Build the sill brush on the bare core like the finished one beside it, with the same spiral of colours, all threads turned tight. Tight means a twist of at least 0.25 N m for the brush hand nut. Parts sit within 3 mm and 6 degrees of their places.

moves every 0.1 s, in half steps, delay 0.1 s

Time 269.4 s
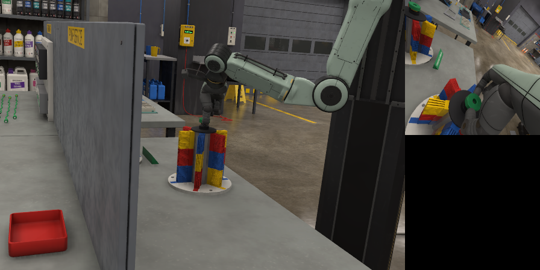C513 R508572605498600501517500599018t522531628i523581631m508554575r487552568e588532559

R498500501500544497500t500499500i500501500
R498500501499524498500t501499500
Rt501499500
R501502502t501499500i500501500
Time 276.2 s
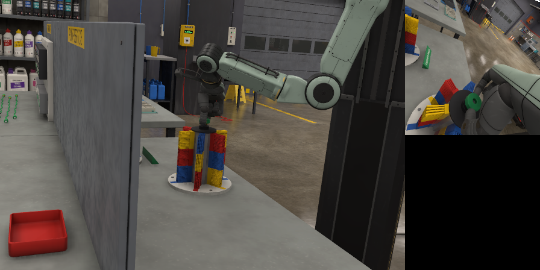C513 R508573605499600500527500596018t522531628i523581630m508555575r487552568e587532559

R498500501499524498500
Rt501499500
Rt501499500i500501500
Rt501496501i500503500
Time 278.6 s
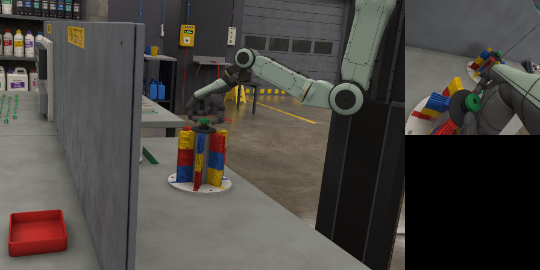C513 R507572606500600500403500526028t522524629i522589631m508552590r487549579e608535560

R498500501500436500500
R498500501500434500500
R498500501499428498500
R499500498499424498500
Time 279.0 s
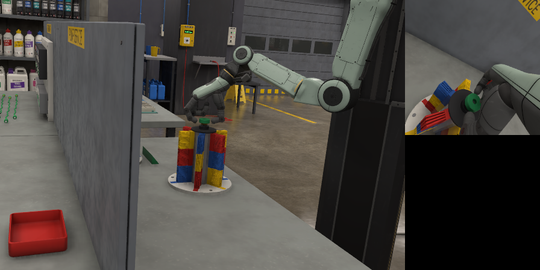C513 R507573606500600501403500477028t522524629i522589631m508552590r487549579e600534568

R497498500499418498500
R499500498499414498500
R499500498499414498500
R499500498499416498500t500502500i500498500
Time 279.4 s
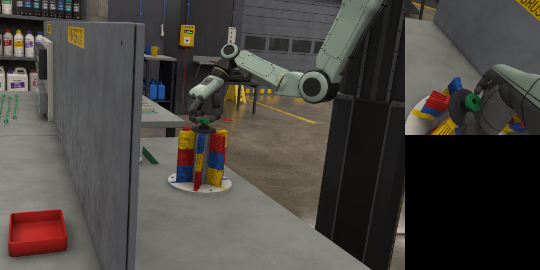C513 R506572606499600501436500424028t522524629i522589631m508552590r487549579e586528580

R499498498500432497500t501506500i501494500
R499498498500454497500t500509500i501491500
R502500499499478498500t500511500i501490500
R502500499t500502500i500499499
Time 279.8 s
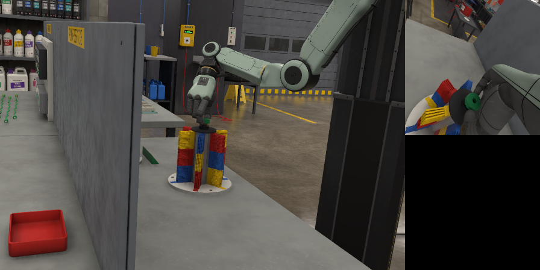C513 R506572606499600500475500403018t522530629i522583631m508552590r487549579e577523585

R503500500502500499500t501499498i501497497m500500498r500500499
Rt501503497i501493496m500499496r500500496
Rt501505497i502491496
R503498500500504500500i501492497m500500496r500500496
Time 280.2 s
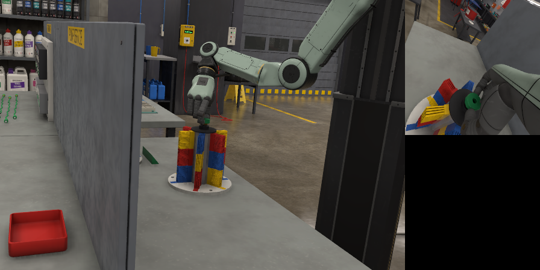C513 R506572605500600500476500403018t522530628i523583630m508552588r487549578e577523585

R503498500500530500500t501507498i502490497m500500496r500500497
R504498502500558500500m500500496r500500497
R504498502500576500500m500500496r500501497
R504500502500586500500t501507498i501491497m500500496r500501497
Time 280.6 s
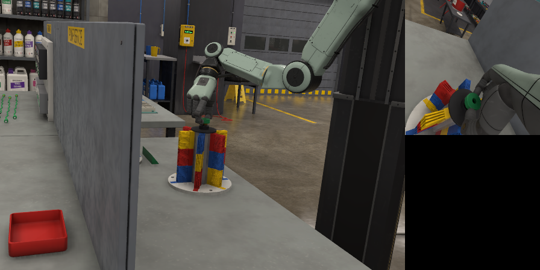C513 R506572606501600500449500414017t522531628i523582630m508552582r487549573e585527580

R504500502501588502500
R504500499501586502500m500501497r500501497
R504500499500582503500
R504500499500578503500
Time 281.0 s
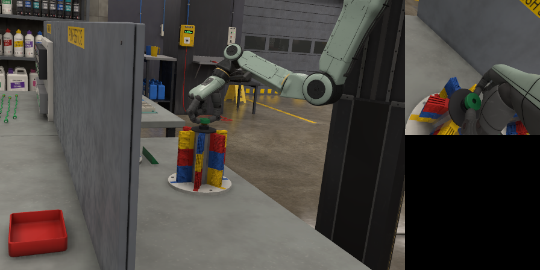C513 R506573606501600500408501462017t522531628i523582630m508552578r487550569e599533568

R502498499501572502500m500502498r499501499
R502500499503568500500
R502500499501566502500
R500498497501562502500
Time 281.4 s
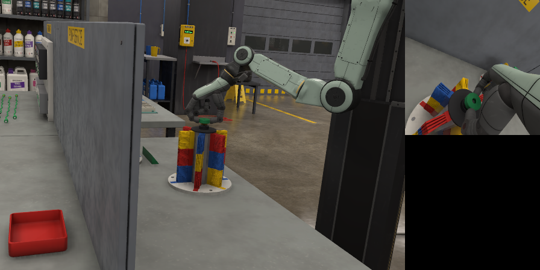C513 R507573606501600500401501514018t522531628i523581630m508554576r486551568e608535560

R500500497501558502500
R500500497501558502500
R500498497503558500500
R499500498503558500500
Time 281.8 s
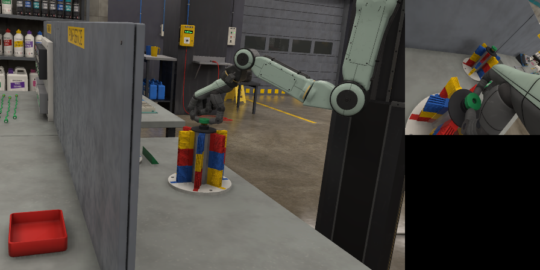C513 R508573606500600500417500555018t522531628i523582630m508555575r486552568e610536557

R499500498500560500500
R499498498500562500500
R497500497500566500500
R497500497503570500500
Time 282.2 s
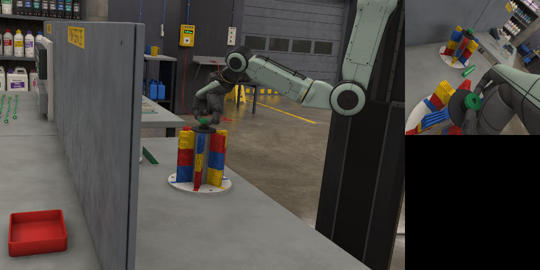C513 R508573606500600499444500583018t522531628i523581630m508555575r486552568e608536557

R496500498502574499500
R496500498500578500500
R497500500500582500500
R497500500502580499500t502505498i501493498
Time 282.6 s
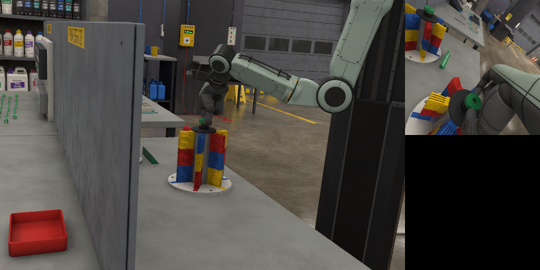C513 R508573605499600500504500600018t522531628i523581630m508555575r486552568e592533559

R496498501500566497500t500502499i500498499
R496498501499546498500t500499500i500501500
R497498503500524500500
Rt501498500
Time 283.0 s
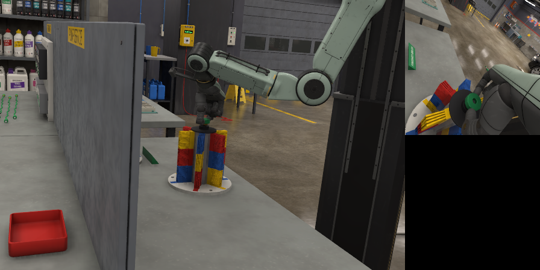C513 R508573605500600500545500589020t521530628i523583631m508555575r486552568e581529560

R500500503500502500500i500501500
Rt501497500i500503500
Rt500494500i499506500m500499504r500499503
Rt500493500m500498508r500499506
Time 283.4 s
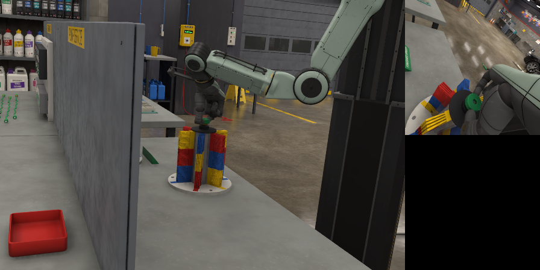C513 R508573605500600500547500588024t521527628i523585631m508554576r486551568e581529561

Rt500497500m500498509r500499506
R502498499500496500500t501500500m500499508r501499507
R502498499500472500500m500500506r501499506
R500500500500444500500t500501500r500499505
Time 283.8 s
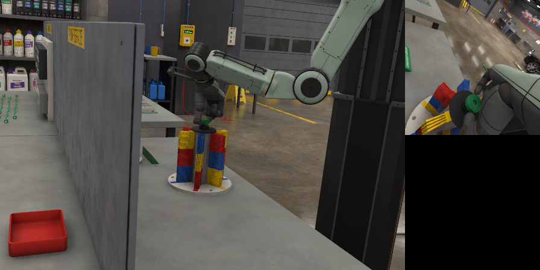C513 R507572605500600500543500590029t522523628i522589631m508552586r486550576e583530560

R501502502500428500500t500501500
R503500503500422500500r500499501
R501500502501420502500m500500501
R501500502501424502500
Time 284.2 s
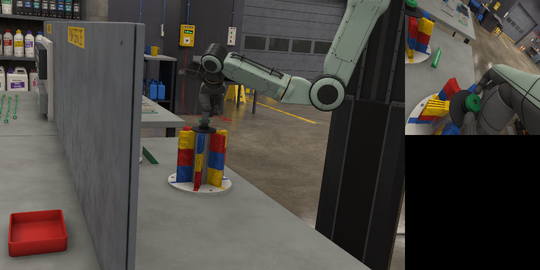C513 R508573605501600500490500599028t522524628i522589631m508552589r486549580e599534558

R500500500500428503500
R498500501500432503500
R500500503501436502500
R500500503501440502500
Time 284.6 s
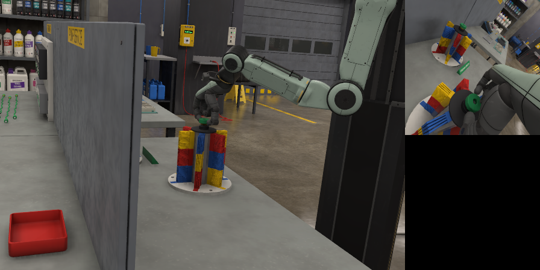C513 R507573606501600500440500580028t522524628i522589631m508552590r487548580e609536557

R498500501498442501500
R498500501498444501500
R498500501498444501500
R498500501498444501500
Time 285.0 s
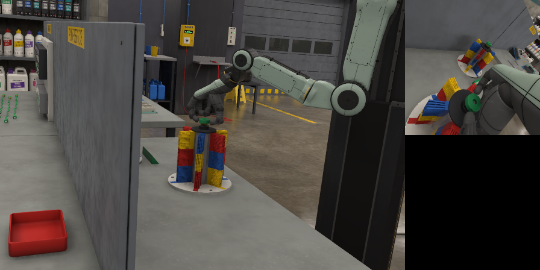C513 R507573606500600500411500546028t522524628i522589631m508552590r487548580e610536558

R498498501500442500500
R498500501500440500500
R500500500500436500500
R500500500500434500500
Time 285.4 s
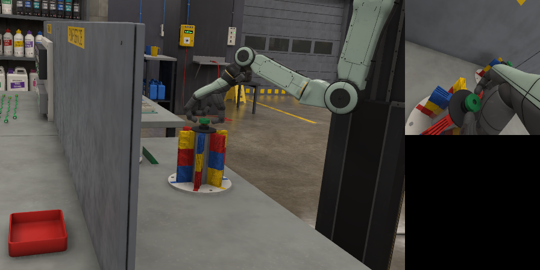C513 R507573606500600500400500502028t522524628i522589631m508552590r487548580e605535563

R498500501499428498500
R497500500499424498500
R497500500499420498500
R499500498499416498500
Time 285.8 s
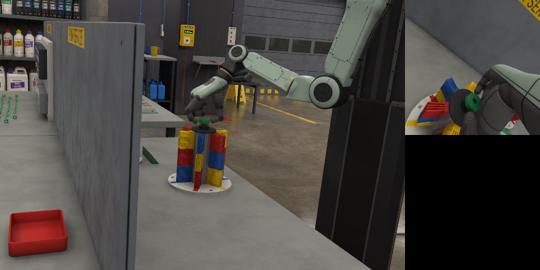C513 R506573606500600501410500456028t522524628i522589631m508552590r487548580e597533571

R499500498499412498500
R499500498499416498500t500502500i500498500
R499500498500434497500t500505500i500495500
R499500498500454497500t500508500i501492500
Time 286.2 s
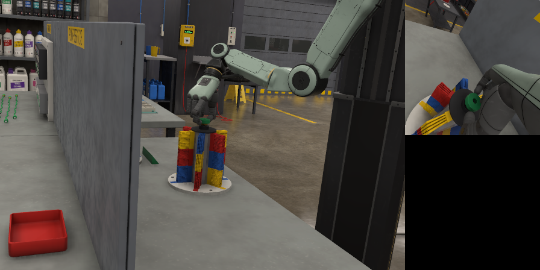C513 R506573606499600500461500408026t522525628i522588631m508552590r487548580e579524584

R500498497500476500500t500510500i501490500
R502498499500492500500t500501500i500499499
Ri500498498m500500498r500500498
Rt501503498i501495497m500499496r500500496
